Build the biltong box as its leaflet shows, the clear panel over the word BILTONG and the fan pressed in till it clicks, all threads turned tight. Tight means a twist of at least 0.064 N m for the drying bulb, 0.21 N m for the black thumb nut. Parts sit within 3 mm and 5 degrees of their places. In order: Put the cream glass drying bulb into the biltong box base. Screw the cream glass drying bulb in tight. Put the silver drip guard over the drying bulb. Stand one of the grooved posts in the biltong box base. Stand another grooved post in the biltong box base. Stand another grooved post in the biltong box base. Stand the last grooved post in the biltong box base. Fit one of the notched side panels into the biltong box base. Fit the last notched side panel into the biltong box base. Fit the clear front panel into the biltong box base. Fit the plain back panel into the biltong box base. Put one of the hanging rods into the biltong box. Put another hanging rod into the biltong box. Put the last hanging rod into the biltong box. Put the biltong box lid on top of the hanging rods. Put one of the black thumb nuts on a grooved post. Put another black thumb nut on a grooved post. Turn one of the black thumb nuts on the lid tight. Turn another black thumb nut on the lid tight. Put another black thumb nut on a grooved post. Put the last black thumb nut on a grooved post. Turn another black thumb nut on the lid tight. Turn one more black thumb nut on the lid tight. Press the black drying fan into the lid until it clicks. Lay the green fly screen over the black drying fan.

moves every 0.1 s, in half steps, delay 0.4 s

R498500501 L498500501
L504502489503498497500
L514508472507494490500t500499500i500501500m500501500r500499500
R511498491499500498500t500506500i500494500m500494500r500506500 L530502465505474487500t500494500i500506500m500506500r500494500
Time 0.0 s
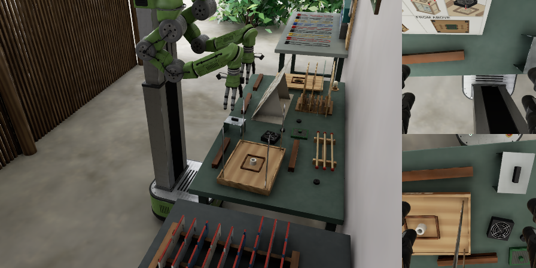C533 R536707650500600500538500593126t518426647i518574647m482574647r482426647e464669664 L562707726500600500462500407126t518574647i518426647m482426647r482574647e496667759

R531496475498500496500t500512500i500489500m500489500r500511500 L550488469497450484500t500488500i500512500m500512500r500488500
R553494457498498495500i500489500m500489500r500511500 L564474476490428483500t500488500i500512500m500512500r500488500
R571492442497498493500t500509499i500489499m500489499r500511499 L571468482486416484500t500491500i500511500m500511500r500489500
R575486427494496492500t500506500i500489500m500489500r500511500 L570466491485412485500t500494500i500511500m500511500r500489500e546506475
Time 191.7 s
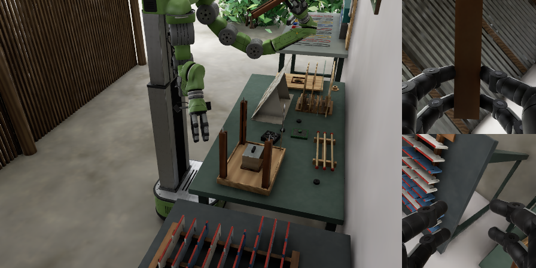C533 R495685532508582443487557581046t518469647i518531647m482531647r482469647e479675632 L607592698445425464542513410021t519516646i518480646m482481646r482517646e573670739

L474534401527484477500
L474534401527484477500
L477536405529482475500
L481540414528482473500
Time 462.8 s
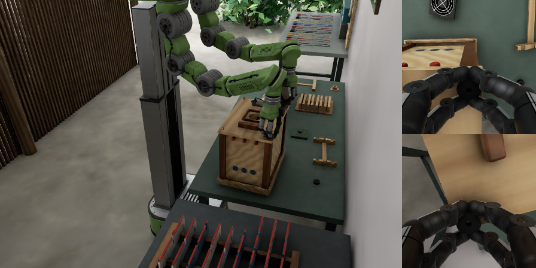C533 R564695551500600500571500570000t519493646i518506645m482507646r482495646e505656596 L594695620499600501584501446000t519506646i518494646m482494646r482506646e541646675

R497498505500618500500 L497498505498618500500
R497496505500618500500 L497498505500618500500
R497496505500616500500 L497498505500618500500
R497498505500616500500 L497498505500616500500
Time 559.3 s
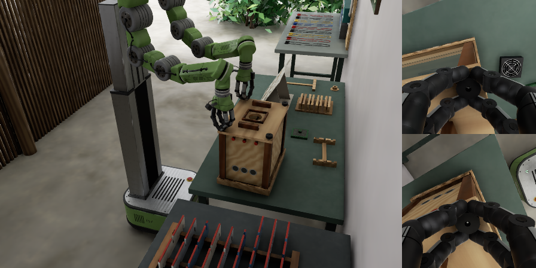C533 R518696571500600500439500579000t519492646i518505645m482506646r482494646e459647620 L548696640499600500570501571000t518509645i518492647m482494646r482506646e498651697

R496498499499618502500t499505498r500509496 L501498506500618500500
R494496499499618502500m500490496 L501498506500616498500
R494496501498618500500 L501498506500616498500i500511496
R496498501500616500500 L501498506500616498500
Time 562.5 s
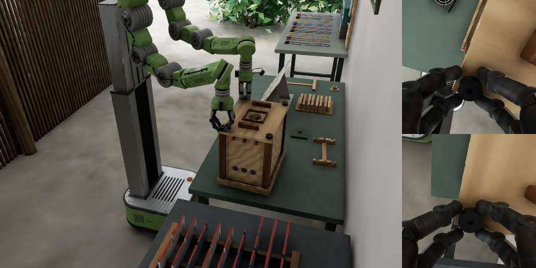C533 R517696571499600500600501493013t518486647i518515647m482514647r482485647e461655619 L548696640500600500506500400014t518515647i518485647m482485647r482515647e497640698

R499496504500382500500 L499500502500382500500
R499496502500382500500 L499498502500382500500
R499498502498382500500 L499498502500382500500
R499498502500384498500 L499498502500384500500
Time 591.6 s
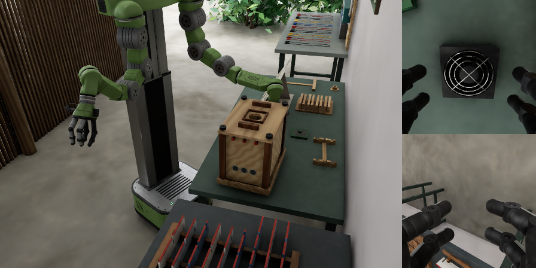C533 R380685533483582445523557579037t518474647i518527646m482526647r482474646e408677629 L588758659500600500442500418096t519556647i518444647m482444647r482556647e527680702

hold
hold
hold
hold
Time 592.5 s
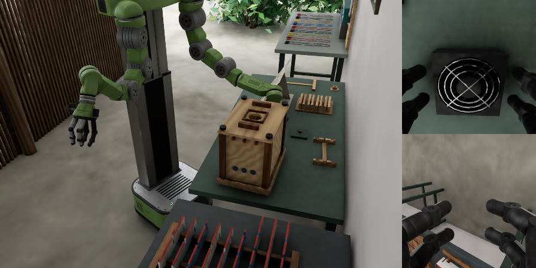C533 R380685533483582445523557579037t518474647i518527646m482526647r482474646e408677629 L588766659500600500442500418096t519556647i518444647m482444647r482556647e528682702

Li500505500r500495500
Lt500498500i500505500m500505500r500495500
Lt500497500i500505500m500505500r500495500
Lt500496500i500501500m500505500r500499500
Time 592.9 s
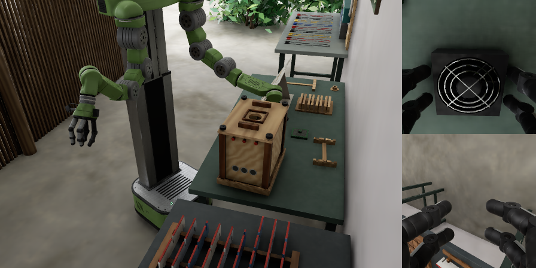C533 R380685533483582445523557579037t518474647i518527646m482526647r482474646e408677629 L588766659500600500442500418084t519549647i518449647m482448647r482551646e528682702

Lm500499500
Lt500493500i500512500m500512500r500487500
Lt500476497i500537493m500536493r500463493
Lt500461490i500556480m500556480r500444480
Lt500457488i500560475m500560475r500440475
L498490501m500559476
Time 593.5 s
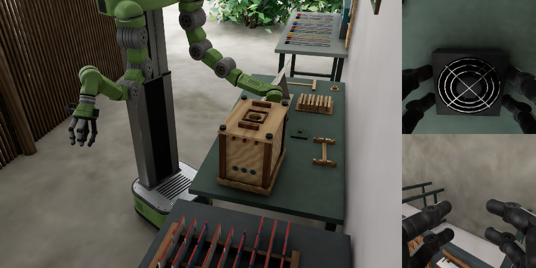C533 R380685533483582445523557579037t518474647i518527646m482526647r482474646e408677629 L588766659500600500442500418076t519546647i518454647m482454647r482546647e528682702

L498476501
L500462500
L501452502
L500452503
L500458503
L498472501
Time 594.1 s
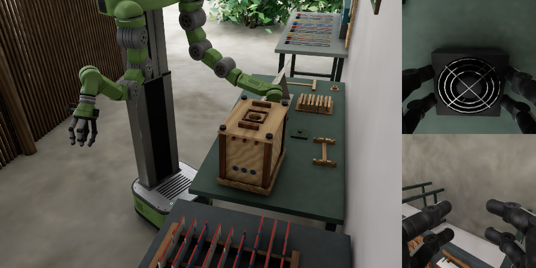C533 R380685533483582445523557579037t518474647i518527646m482526647r482474646e408677629 L588764659500600500442500418073t519545646i518456646m482456646r482544646e527682702

L501484502
hold
hold
hold
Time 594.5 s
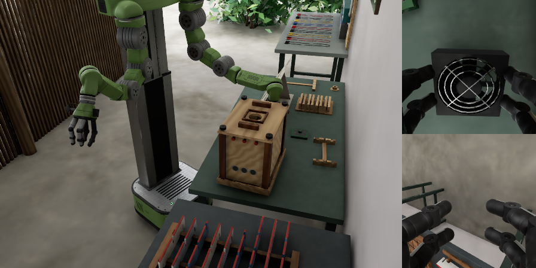C533 R380685533483582445523557579037t518474647i518527646m482526647r482474646e408677629 L588755659500600500442500418073t519545646i518456646m482456646r482544646e526680703

L500476503
L499448506498498501500
L499420508498496501500
L500402510500496503500
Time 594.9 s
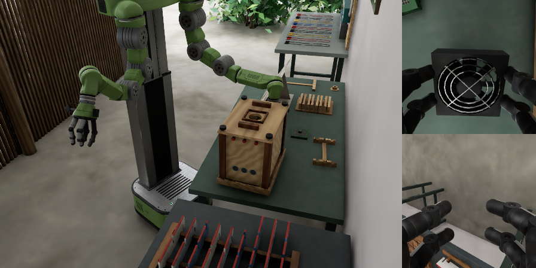C533 R380685533483582445523557579037t518474647i518527646m482526647r482474646e408677629 L588753659500600500442500418073t519545646i518456646m482456646r482544646e526679703

L501392507500496503500
L501388504500496503500
L499388498500494503500
L497388490
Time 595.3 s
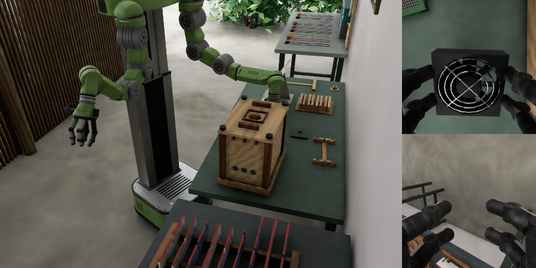C533 R380685533483582445523557579037t518474647i518527646m482526647r482474646e408677629 L588744659500600499443499418073t519545646i518456646m482456646r482544646e525677704

L497390480498494501500
L495392471500494500500
L490396462500494500500
L487398452500494500500
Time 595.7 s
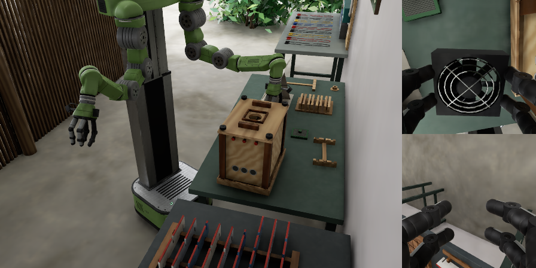C533 R380685533483582445523557579037t518474647i518527646m482526647r482474646e408677629 L588722660499600498446498416073t519545646i518456646m482456646r482544646e526669704

L484408441500494500500
L481416431499494498500
L473430422499494498500
L468440415499494498500
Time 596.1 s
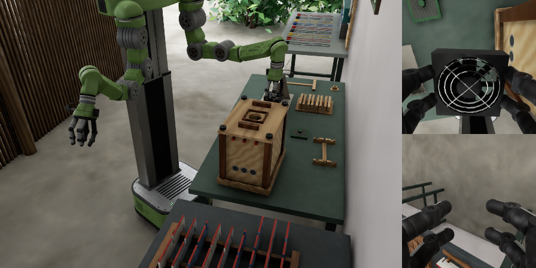C533 R380685533483582445523557579037t518474647i518527646m482526647r482474646e408677629 L587701654499600498449498414073t519545646i518456646m482456646r482544646e527656700

L462452410499494498500
L456462407499494498500
L449476408499494498500
L445486408499496498500
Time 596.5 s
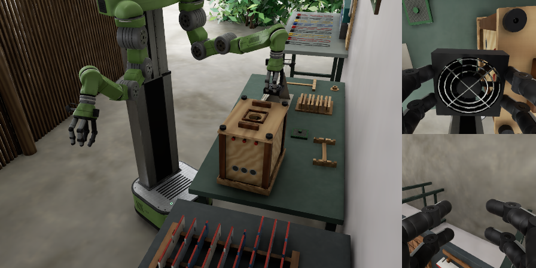C533 R380685533483582445523557579037t518474647i518527646m482526647r482474646e408677629 L583684639500600497453498412073t519545646i518456646m482456646r482544646e529644691

L439496411500496500500
L437504415500496500500
L439516426501496502500
L443524438
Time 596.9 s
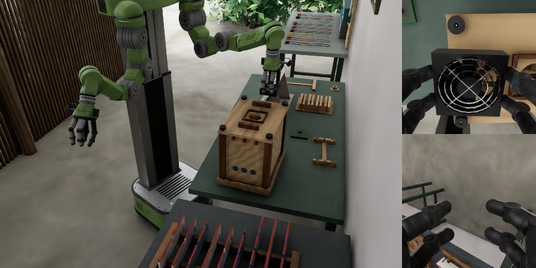C533 R380685533483582445523557579037t518474647i518527646m482526647r482474646e408677629 L574676620501600498457499410073t519545646i518456646m482456646r482544646e528637679

L459536458498498501500
L477544477
L491548495
L497544502
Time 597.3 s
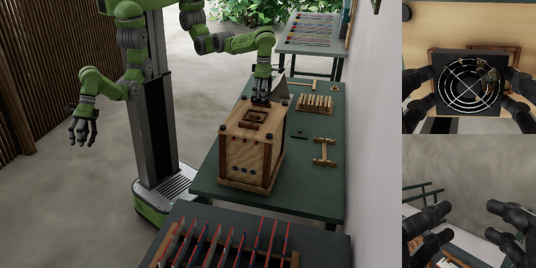C533 R380685533483582445523557579037t518474647i518527646m482526647r482474646e408677629 L563676604501600499459500409073t519545646i518456646m482456646r482544646e524635667

L501528504
hold
L500498503
hold
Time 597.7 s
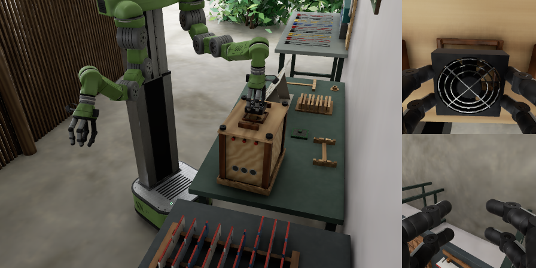C533 R380685533483582445523557579037t518474647i518527646m482526647r482474646e408677629 L556685595500600500460500408073t519545646i518456646m482456646r482544646e521640663

hold
hold
L499496506
L501496507
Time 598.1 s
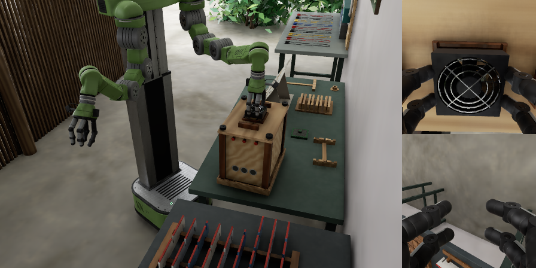C533 R380685533483582445523557579037t518474647i518527646m482526647r482474646e408677629 L556689595500600500460500408073t519545646i518456646m482456646r482544646e521643663

hold
hold
hold
L498504504502498499500
L497512502
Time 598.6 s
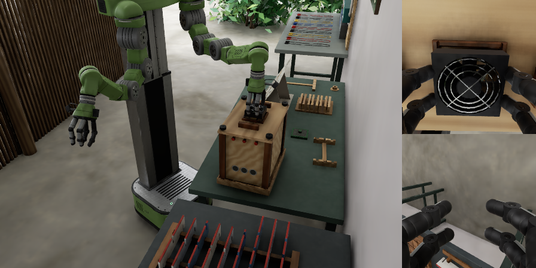C533 R380685533483582445523557579037t518474647i518527646m482526647r482474646e408677629 L556689596500600499460499408073t519545646i518456646m482456646r482544646e521643663

L498514501
L500512503
L499512506
L499512506
hold
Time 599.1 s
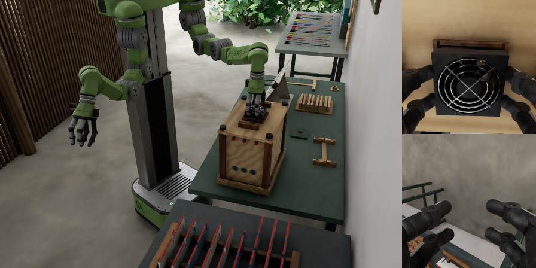C533 R380685533483582445523557579037t518474647i518527646m482526647r482474646e408677629 L556689596500600500461500408073t519545646i518456646m482456646r482544646e521643663

hold
hold
L500506503
L500512503
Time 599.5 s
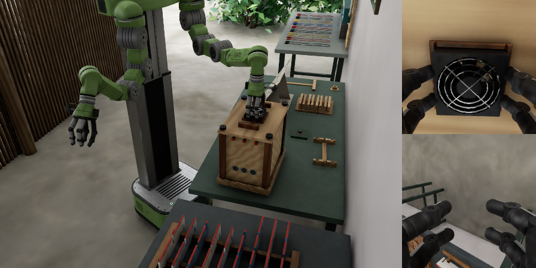C533 R380685533483582445523557579037t518474647i518527646m482526647r482474646e408677629 L555693596500600500461500408073t519545646i518456646m482456646r482544646e521645663

L501518504501500502500
L501524504
L501530504504500502500
L499534506
L499534506
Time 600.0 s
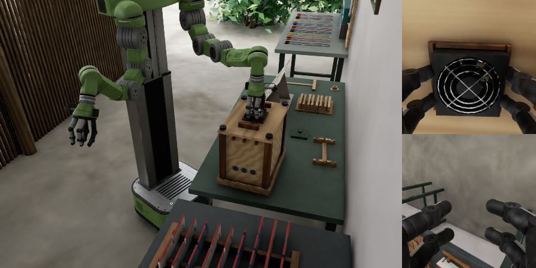C533 R380685533484582445523557579037t518474647i518527646m482526647r482474646e408677629 L555693595501600500461500408073t519544646i518456646m482456646r482544646e521645663

hold
hold
L501518504
L501506504501500502500
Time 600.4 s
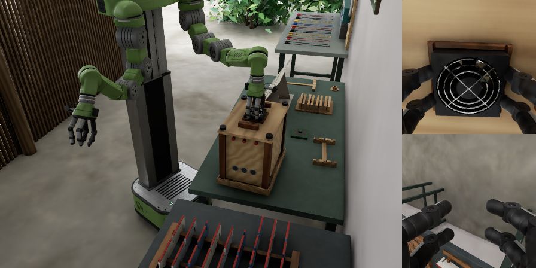C533 R380685533484582445523557579037t518474647i518527646m482526647r482474646e408677629 L555693595501600500461500408073t519544646i518456646m482455646r482544646e521645663

L501498504
L499490506
hold
L501490504499500498500
hold
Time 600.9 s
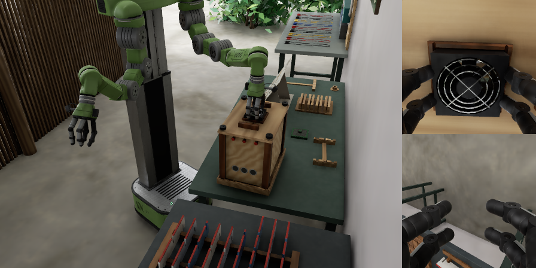C533 R380685533484582445523557579037t518474647i518527646m482526647r482474646e408677629 L555693595500600500461500408073t519544646i518456646m482455646r482544646e521645663

hold
L501494504
L501496504t500468493i500547486m500547486r500453486
L501498504t500489499i500517498m500517498r500483498
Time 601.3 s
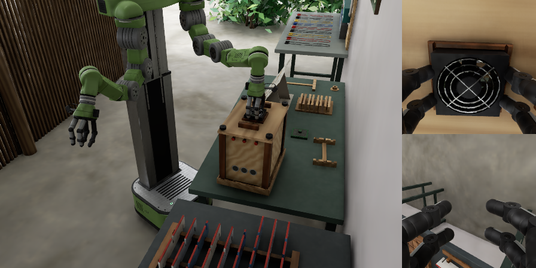C533 R380685532483582445523557579037t518474647i518527646m482526647r482474646e408677629 L555693595500600500461500408073t519544646i518456646m482455646r482544646e521645663

Lt500501500i500500501m500500501r500500501
Lt500501500i500499500m500499500r500501500
Lt500501500i500499500m500499500r500501500
Lt500501500i500498500m500498500r500501500
Lt500505500i500495500m500495500r500505500
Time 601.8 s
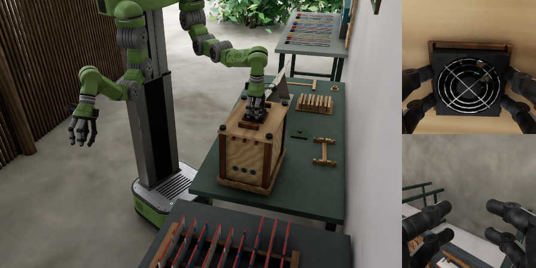C533 R380685533483582445523557579037t518474647i518527646m482526647r482474646e408677629 L555693595501600500461500408074t519545646i518455646m482455647r482545646e521646663

Lt500508500i500492500m500492500r500508500
L498498504i500494500m500494500
Lt500503500r500503500
hold
hold
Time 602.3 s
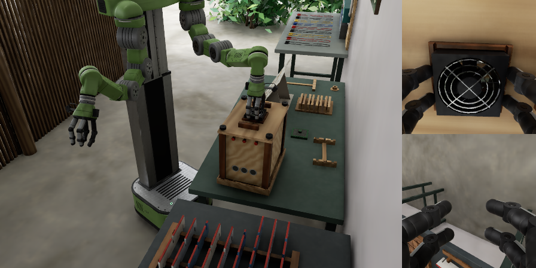C533 R380685533483582445523557579037t518474647i518527646m482526647r482474646e408677629 L556693595501600500461500408081t519549646i518452647m482452647r482548646e521645663

hold
hold
L501482504
L501462504
L500440503
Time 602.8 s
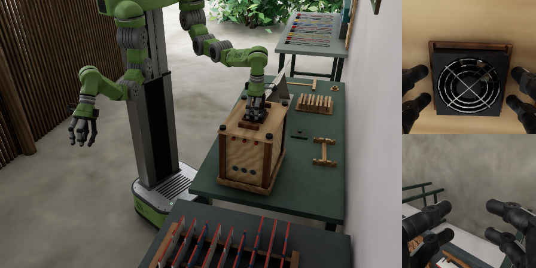C533 R380685533483582445523557579037t518474647i518527646m482526647r482474646e408677629 L555693595501600500461500408093t519555646i518446647m482446647r482554646e521645663

L497436505
L498440504
L499456506
L501474504
hold
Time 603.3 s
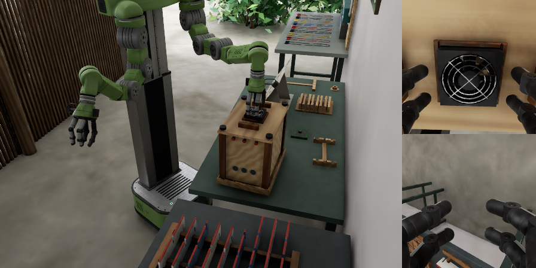C533 R380685533483582445523557579037t518474647i518527646m482526647r482474646e408677629 L556688595501600500461500408093t519554646i518446647m482446647r482554646e521641663

hold
hold
hold
B506500500
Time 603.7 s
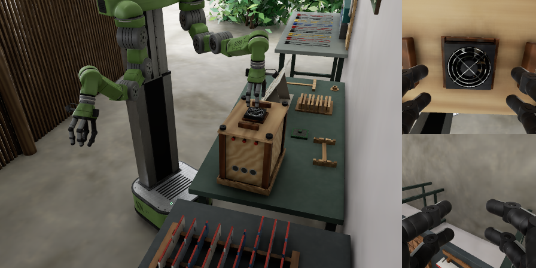C533 R380685533483582445523557579037t518474647i518527646m482526647r482474646e408677629 L555677596501600500461500408093t519555646i518446647m482446647r482554646e521634662

B515499500
B527499500
B536499501
B544499501
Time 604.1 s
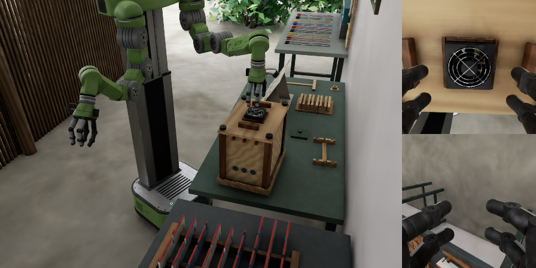C533 R380685533483582445523557579037t518474647i518527646m482526647r482474646e408677629 L556677595501600500461500408093t519555646i518446647m482446647r482554646e521634662

B549498501
B551498501
B550498501
B547498501
